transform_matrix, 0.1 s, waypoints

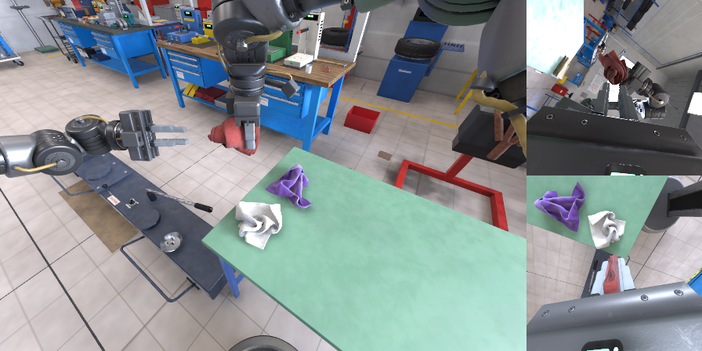R 532 31 1225, 0 0 -100, -100 1 0, 15. L 532 192 1240, 0 -100 0, 37 0 93, 17. Base. Head 0 45. Camera 133 1 1508, 71 0 -71, 0 -100 0
right matrix: -0.006 -1.000 -0.004 0.532 -1.000 0.006 0.003 0.031 -0.003 0.004 -1.000 1.225; gripper: 0.015
left matrix: 0.927 0.374 -0.004 0.532 -0.004 -0.002 -1.000 0.192 -0.374 0.927 0.000 1.240; gripper: 0.017
base: 0.000 0.000 0.000
head: 0.000 0.785

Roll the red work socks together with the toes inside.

right matrix: -0.006 -1.000 0.000 0.531 -1.000 0.006 0.006 0.031 -0.006 0.000 -1.000 1.226; gripper: 0.012
left matrix: 0.928 0.373 0.005 0.530 0.005 0.001 -1.000 0.192 -0.373 0.928 -0.001 1.241
base: 0.004 0.000 -0.062
head: -0.014 0.787
